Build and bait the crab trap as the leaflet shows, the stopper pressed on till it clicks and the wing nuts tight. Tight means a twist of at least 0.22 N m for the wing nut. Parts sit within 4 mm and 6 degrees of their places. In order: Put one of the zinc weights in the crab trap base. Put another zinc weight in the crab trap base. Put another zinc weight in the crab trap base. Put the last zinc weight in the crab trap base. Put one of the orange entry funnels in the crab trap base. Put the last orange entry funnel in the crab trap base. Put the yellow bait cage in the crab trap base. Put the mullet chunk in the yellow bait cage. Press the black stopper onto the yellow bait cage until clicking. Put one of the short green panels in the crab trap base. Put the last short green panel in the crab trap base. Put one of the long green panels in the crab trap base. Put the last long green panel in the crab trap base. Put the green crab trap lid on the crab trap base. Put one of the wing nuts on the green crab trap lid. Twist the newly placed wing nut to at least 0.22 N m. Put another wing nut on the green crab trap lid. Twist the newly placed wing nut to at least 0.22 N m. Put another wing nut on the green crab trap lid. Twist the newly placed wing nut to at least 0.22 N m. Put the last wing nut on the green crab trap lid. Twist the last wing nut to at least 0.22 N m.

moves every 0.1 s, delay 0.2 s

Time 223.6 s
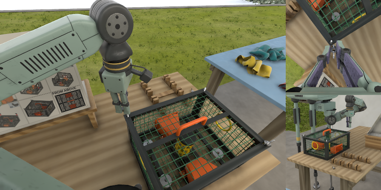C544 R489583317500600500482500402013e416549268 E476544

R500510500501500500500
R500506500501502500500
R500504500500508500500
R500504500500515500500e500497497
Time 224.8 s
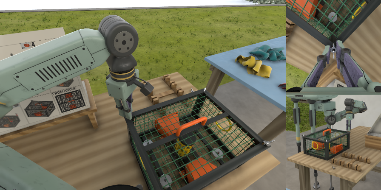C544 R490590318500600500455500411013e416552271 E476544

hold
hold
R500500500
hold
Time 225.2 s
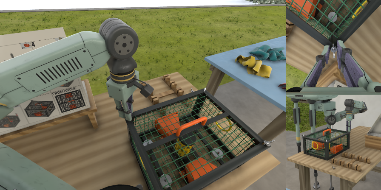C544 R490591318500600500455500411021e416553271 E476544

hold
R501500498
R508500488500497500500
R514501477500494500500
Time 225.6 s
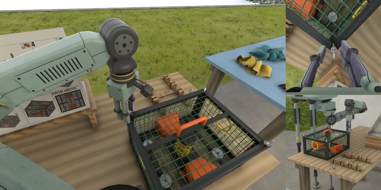C544 R490591318500600500455500411037e416553271 E476544

R505501472500492500500
R490500474500492500500
R476500485499492499500
R471500499499492499500e491504469
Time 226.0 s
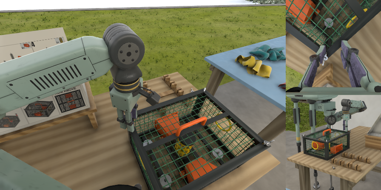C544 R492592308500600501463501407038e415550268 E476544

R476500515499492500500e498495483
R487500525500492501500
R505500528500492501500
R520500523500492501500
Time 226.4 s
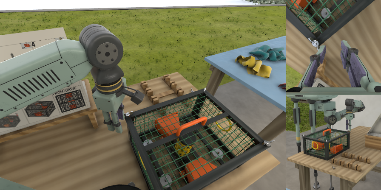C544 R483592310501600500474500404037e412552257 E476544

R530500508501492500500
R533500493501492500500
R523500479501492500500
R509500472500492499500
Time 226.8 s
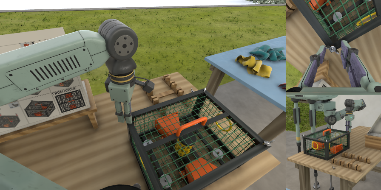C544 R491592316500600500486500401037e417546266 E476544

R491500473500492499500
R478500481499492499500
R471500497499492499500
R473500512499493500500
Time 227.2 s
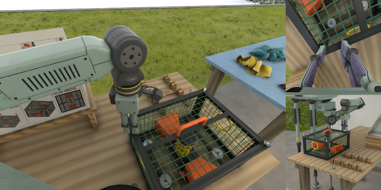C544 R493592306500600501498501400038e417542262 E476544

R486500524500492501500
R502500529500492501500
R518500524500492500500e512488527
R530500513500492500500e512498536
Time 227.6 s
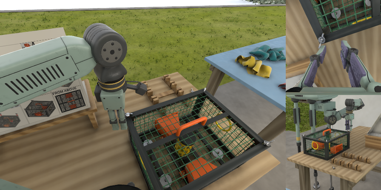C544 R485592312500600500509500400037e414545255 E476544

R532500498501492500500e508505532
R527500484501492500500e506500516
R511500474501492500500
R495500471500493500500
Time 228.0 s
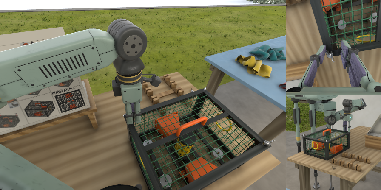C544 R496592315500600500521500402038e419544268 E476544

R480500480500492499500
R471501493499492499500
R473501509499492500500
R482500523499492500500
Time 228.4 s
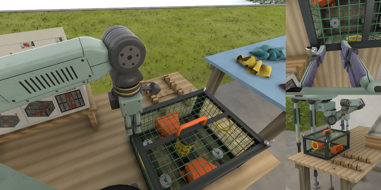C544 R492591306500600501533501405037e416544261 E476544

R500500529500492501500
R515500528500492501500
R528500517500492500500e514494536
R533500503501492500500e512499532
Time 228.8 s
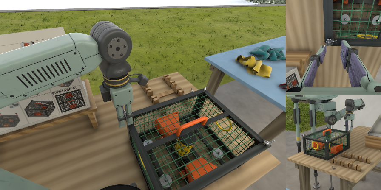C544 R488592315500600500544500410037e416545260 E476544

R526500486501493500500e508496514
R515500475501493500500e499502501
R497500472500492499500e489516491
R482500477500492499500e485518479
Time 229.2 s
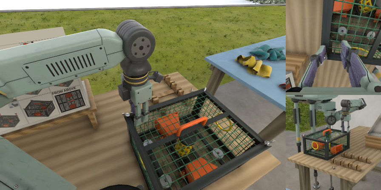C544 R499592314499600500554501416038e421542271 E476544

R472500490499492500500e485515474
R471500505499492500500
R482501522499492500500
R495501530500492501500
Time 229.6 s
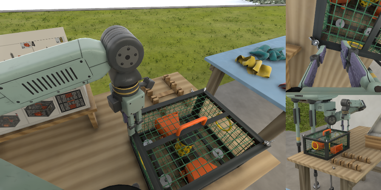C544 R492592307500600500563500422037e415548264 E476544

R512500527500492501500
R523499518501493500500
R519499510501495500500
hold
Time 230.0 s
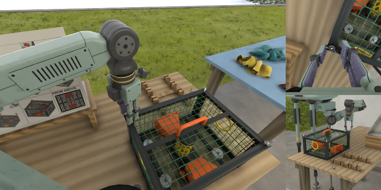C544 R492592318500600500572500431037e417547267 E476544

hold
hold
hold
R491502497500500500488
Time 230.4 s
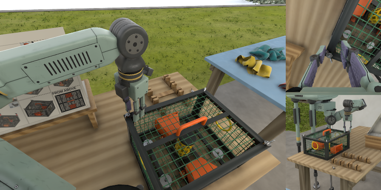C544 R495592319500600500574500433037e420544271 E476544

R483503495500500500462
R486501496
hold
hold
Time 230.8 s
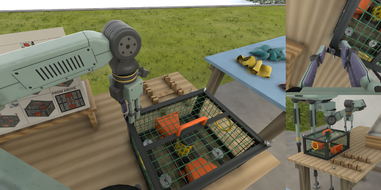C544 R491592318500600500574500433037e418545268 E476544

hold
hold
hold
hold
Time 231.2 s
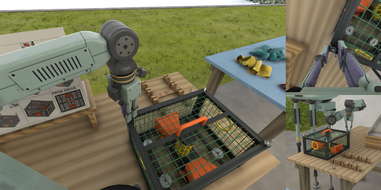C544 R490592317500600500574500433017e417546267 E476544

hold
hold
R500500500500504499500
R500500500500523499500
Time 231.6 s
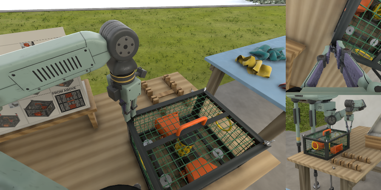C544 R490592318500600500574500433014e417546267 E476544

R501500500500543500500e496521513
R501500500500552500500e498513509
R500500500500554500500e499505503
R500500500500553500500e500502501
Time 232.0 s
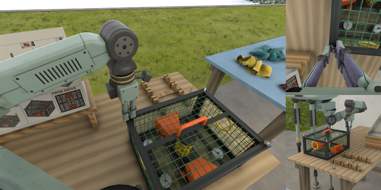C544 R490592317500600500539500408013e416551269 E476544

R500500500500554500500e500501500
R500500500500555500500e501496498
R500500500500554500500e500501501
R500500500500554500500e500503503
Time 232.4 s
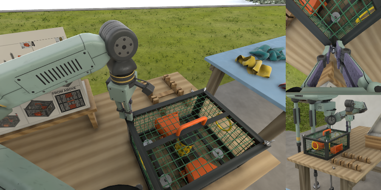C544 R490592317500600500461500408013e416553270 E476544

R500500500500555500500e500499500
R500500500501555500500e501497498
R500500500501552501500e500501501
R500500501500533501500
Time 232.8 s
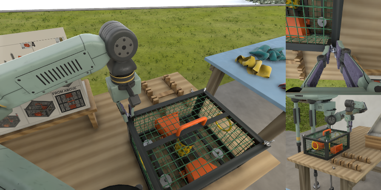C544 R490593317501600500407501464013e416553270 E476544

hold
hold
hold
R500500501500502500526
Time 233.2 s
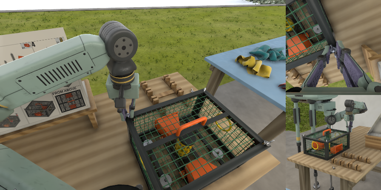C544 R490593317500600500400500501013e415554271 E476544

hold
hold
hold
hold
hold
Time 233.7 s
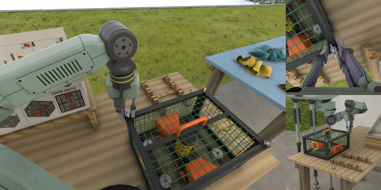C544 R490593318501600500400501502026e415554271 E476544

hold
hold
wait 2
R506486505
R515474512500499500503
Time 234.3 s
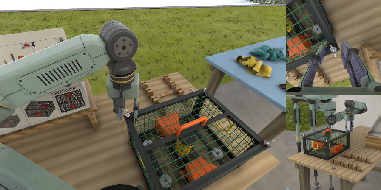C544 R490593318500600500400500502040e416554271 E476544

R530478525500498500500e525474530
R542492536500497500500
R549502543500496500500
R550508544501496500500
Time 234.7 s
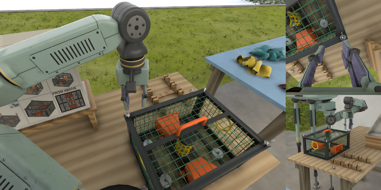C544 R499585325501600500400501500043e421547278 E476544

R549513543501496500500
R549517542501496500500
R548520542501496500500
R547522541501497499500
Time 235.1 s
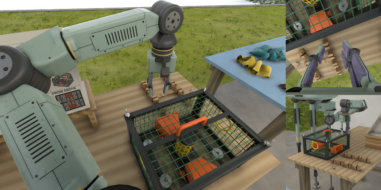C544 R520588344500600499400500495043e440542299 E476544

R548524541501497499500
R547526541502496500500
R547526541502496500500
R547526541501496499500
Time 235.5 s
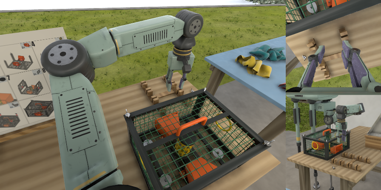C544 R540598361500600499401500490043e460546315 E476544

R546526541501496499500
R547526541502496500500
R544525539502497500500
R540524535502498500500
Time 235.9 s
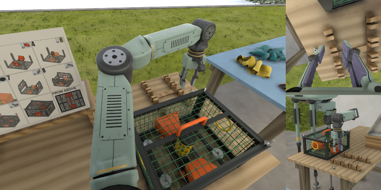C544 R560608379500600499401500484043e484554326 E476544

R529523525502498500500
R517520515
R506512508
R502505503
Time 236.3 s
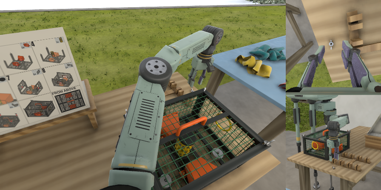C544 R575618391500600499402500481043e511563327 E476544

hold
hold
hold
hold
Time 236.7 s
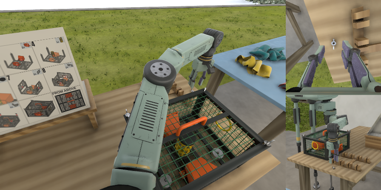C544 R576620393500600500402500481043e514565327 E476544

R499515502
R499530504499499500500
R499535503
R500528500
R500516500
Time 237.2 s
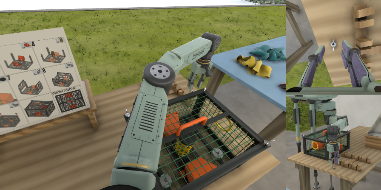C544 R576626394500600500402500480043e514568328 E476544

R500505500
hold
hold
R500499500500500500460
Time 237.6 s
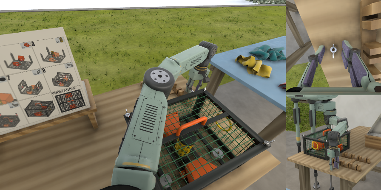C544 R576634394500600500402500480043e514572328 E476544

R500500500500500500460
R500500500500500500460
R500500500500500500463
hold
hold
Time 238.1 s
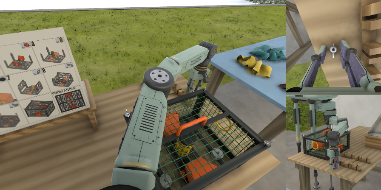C544 R576634394500600500402500480029e514572328 E476544

hold
hold
hold
hold
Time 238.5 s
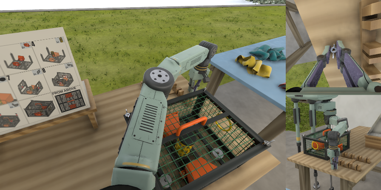C544 R576634394500600500402500480014e514572328 E476544

hold
hold
R499485497500499500500
R498468492500497500500
R495454482500491499500
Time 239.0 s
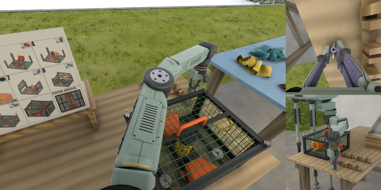C544 R576634394500600500402500480013e514572328 E476544

R492451473500485500500
R491449469500481500500e471464495
R491449467499480500500e475464492
R492451466498479500500e479466490
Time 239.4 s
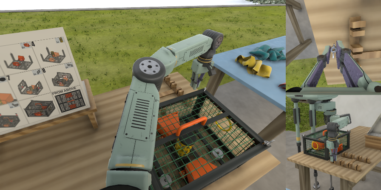C544 R574617387500600501405501468013e505561328 E476544

R491453464498478500500e480468489
R490456462499477500500e479471488
R490461460499476500500e478481490
R490467459499475500500e479487492
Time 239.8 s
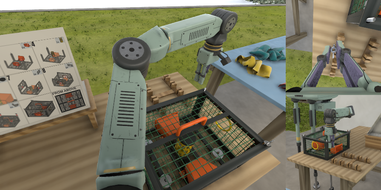C544 R570596372501600501420501440013e494546324 E476544

R490477463498477500500e481496496
R493490472498483500500e485500498
R495502482499490500500e490501499
R498505491
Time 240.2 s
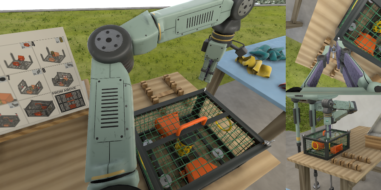C544 R566581355501600501446501416013e484540320 E476544

R500502497499499500500
hold
hold
R506504503
